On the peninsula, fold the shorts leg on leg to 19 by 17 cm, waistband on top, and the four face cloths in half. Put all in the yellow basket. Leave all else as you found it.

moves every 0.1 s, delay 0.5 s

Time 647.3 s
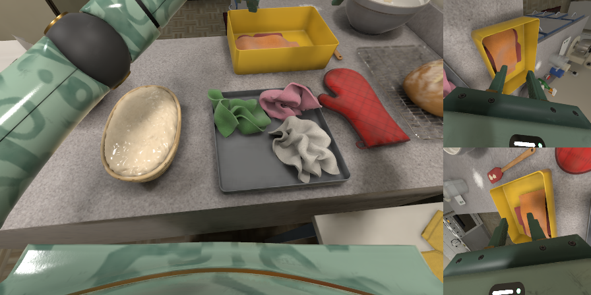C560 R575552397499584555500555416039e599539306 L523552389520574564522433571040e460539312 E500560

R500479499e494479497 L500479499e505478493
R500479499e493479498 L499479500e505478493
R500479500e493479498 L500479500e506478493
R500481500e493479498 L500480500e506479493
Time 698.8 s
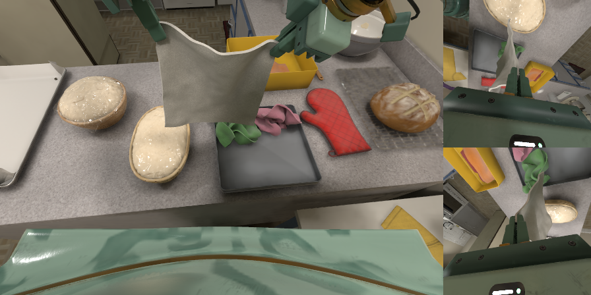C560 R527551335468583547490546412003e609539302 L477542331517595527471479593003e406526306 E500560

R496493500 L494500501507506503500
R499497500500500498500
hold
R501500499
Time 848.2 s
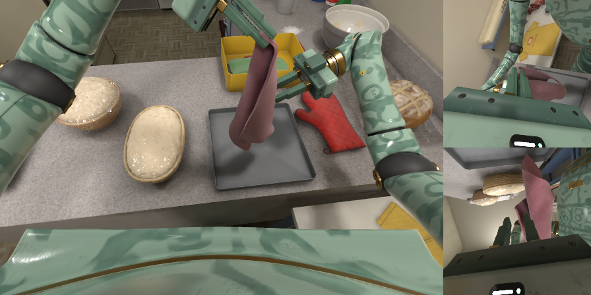C560 R533583340411533470534505406026e593587288 L521538320577549459439577479003e429553311 E500560

R489503496
R490502497
R491502497
R493502497
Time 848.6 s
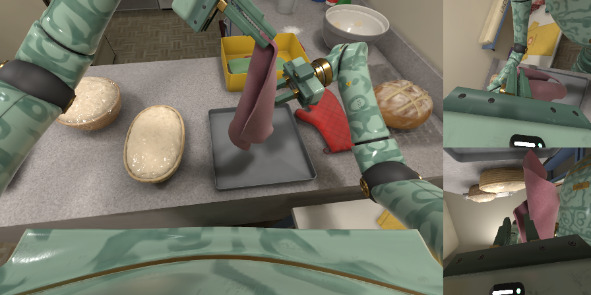C560 R527586337409529470534510406026e589591285 L521538320577549459439577479003e429553311 E500560

R496501498
hold
hold
hold
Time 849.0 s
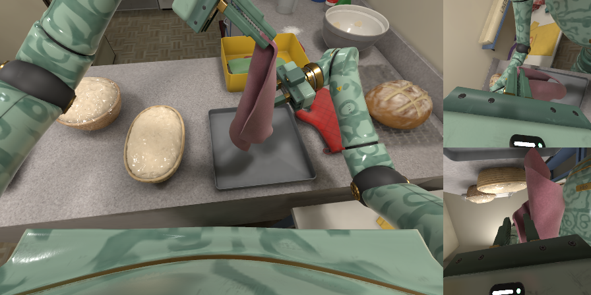C560 R522587336409529470534509406026e585594284 L521538320577549459439577479003e429554311 E500560

hold
hold
hold
hold
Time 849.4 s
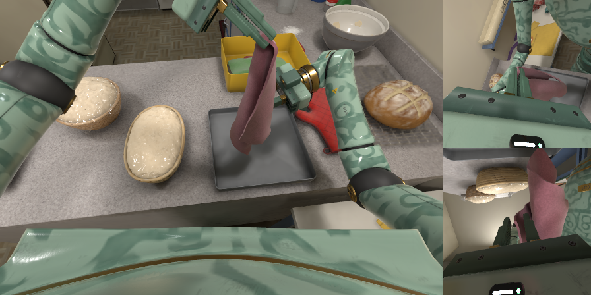C560 R520588335409529470534510407026e583594283 L521538320577549459439577479003e429554311 E500560

hold
hold
hold
hold
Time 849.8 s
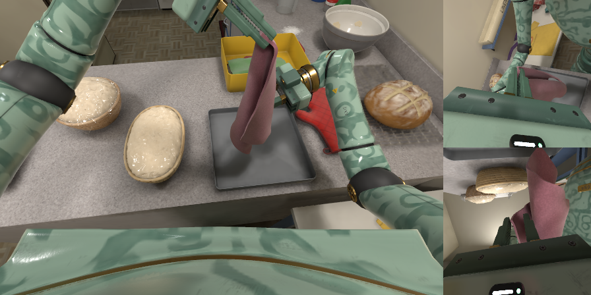C560 R520588335409529470534510407026e583594283 L521538320577549459439577479003e429554311 E500560

hold
hold
hold
hold
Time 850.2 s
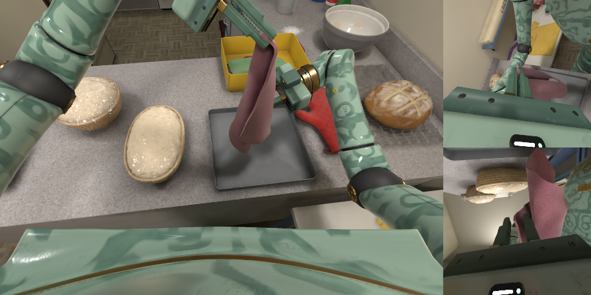C560 R520588335409529470534510407026e583594283 L521538320577549459439577479003e429554311 E500560

hold
hold
hold
hold
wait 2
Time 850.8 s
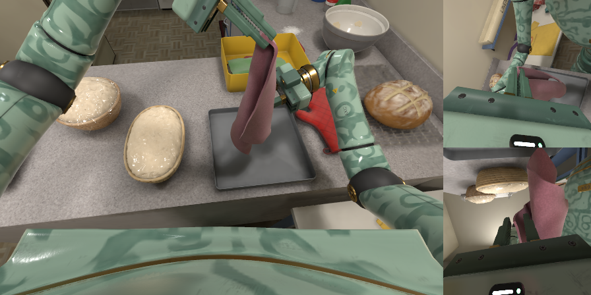C560 R520588335409529470534510406026e583594283 L521538320577549459439577479003e429554311 E500560

hold
R498500499500500500495
R497501499500500500492
hold
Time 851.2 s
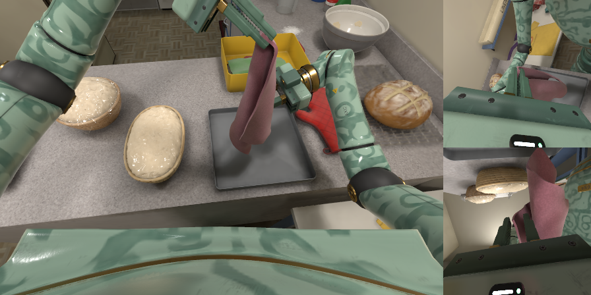C560 R520588335409529470534510406026e583594283 L521538320577549459439577479003e429554311 E500560

R499501500
R499500500500500500494
hold
R500499499500500500496
R500500499
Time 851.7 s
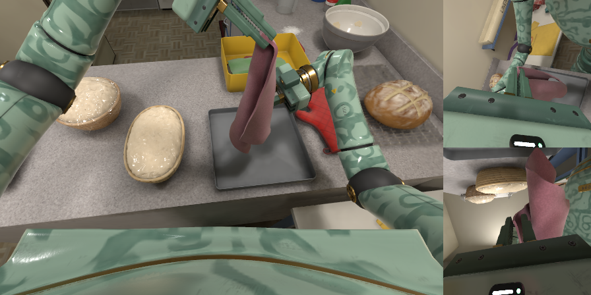C560 R520588335409529470534510407018e583595283 L521538320577549459439577479003e429554311 E500560

hold
hold
hold
hold
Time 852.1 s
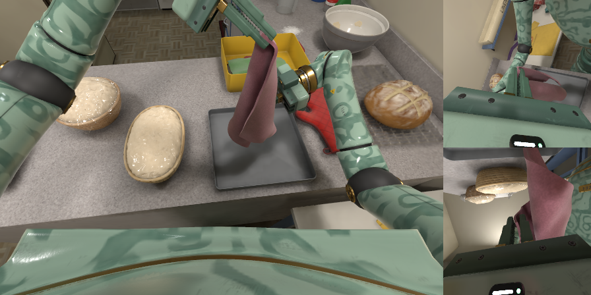C560 R519589335409529470534509407012e583595283 L521538320577549459439577479003e429554311 E500560

hold
hold
hold
hold
